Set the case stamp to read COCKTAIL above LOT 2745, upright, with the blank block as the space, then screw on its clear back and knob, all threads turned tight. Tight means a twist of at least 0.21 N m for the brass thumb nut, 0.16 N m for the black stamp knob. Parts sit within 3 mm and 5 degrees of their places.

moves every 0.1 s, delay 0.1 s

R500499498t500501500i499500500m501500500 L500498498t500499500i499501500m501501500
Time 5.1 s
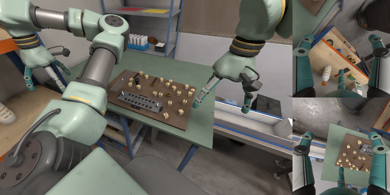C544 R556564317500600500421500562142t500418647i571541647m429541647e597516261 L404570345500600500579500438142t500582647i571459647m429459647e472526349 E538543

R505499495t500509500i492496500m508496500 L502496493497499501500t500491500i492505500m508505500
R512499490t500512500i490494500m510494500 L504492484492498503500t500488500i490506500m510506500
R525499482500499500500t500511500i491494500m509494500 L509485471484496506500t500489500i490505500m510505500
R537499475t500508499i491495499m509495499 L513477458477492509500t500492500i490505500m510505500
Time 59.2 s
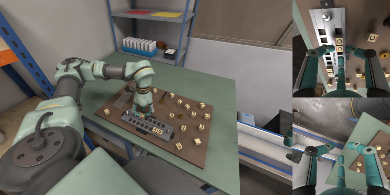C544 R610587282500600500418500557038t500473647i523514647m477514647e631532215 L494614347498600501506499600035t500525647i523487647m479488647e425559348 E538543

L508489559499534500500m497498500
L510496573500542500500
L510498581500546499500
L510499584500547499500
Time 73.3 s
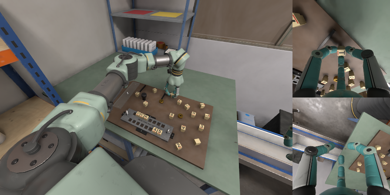C544 R609587282500600500418500557038t500473647i523514647m477514647e630532215 L540622386500600500570500571024t500521647i517489647m485491647e477557352 E538543

Lm505502500
Lm505502500
Lm505503500
Lm505503500
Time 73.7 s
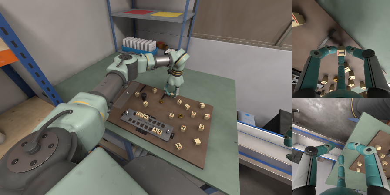C544 R609587282500600500418500557038t500473647i523514647m477514647e630532215 L540622386500600500570500571021t500522647i518489646m489493647e477557352 E538543

Lm505503500
Lm505503499
Lt500497499i497502499m504502497
Lt500496498i496503498m503502497
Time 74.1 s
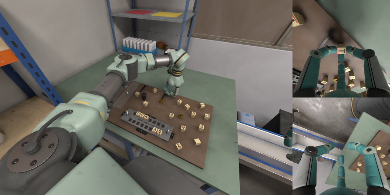C544 R609587282500600500418500557038t500473647i523514647m477514647e630532215 L540622386500600500570500571017t500522647i518489646m494497647e477557352 E538543

Lt500496499
Li496503499
hold
L499497499
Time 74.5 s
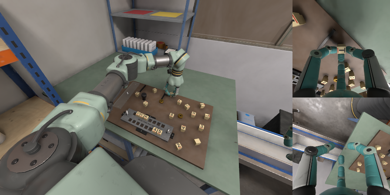C544 R609587282500600500418500557038t500473647i523514647m477514647e630532215 L540622386500600500570500571014t500520647i516490646m495497645e477557352 E538543

L499489499
L498479498500499500500
L494472490500496500500
L487471480500491501500
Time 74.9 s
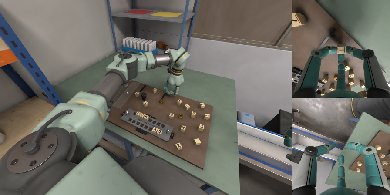C544 R609587282500600500418500557038t500473647i523514647m477514647e630532214 L539617385500600500569500572014t500521647i516490647m495497645e476554353 E538543

L477479466501485501500
L469488455502479502500e460501505
Re499501504 L462496444502475502500e456508503
L459499439502472502500e457511501
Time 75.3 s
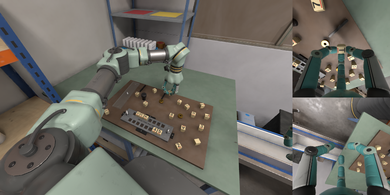C544 R609587282500600500418500557038t500473647i523514647m477514647e630532215 L532612374498600502556499583014t500521647i516490647m495497645e462552355 E538543

L457499436502471502500
L457499436502471502500
L458499438502472503500
L461501443502474503500
